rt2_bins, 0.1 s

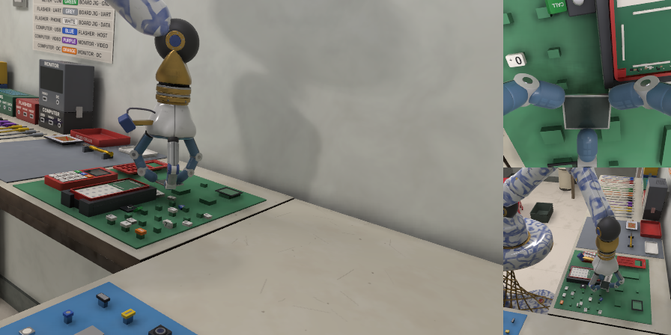R 488 -213 888, 0 -1 -100, 68 73 -1, 40, tips 0 -28 133, 23 14 133, -25 14 132. Base. Camera -83 -678 1122, 86 45 -24, 49 -86 13

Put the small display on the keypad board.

0 120 138 130 128 128 135 210 128 128 128 127 128 128 128 128 128 128 128 128
